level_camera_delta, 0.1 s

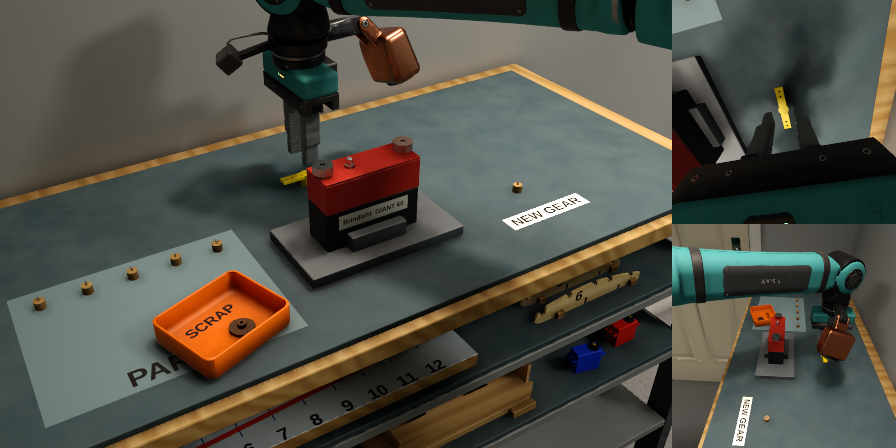R -53 459 847, -1 100 0, -51 0 86, 28. Camera 520, -1 56 83, 100 2 0

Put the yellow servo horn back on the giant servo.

R502528500500502500500
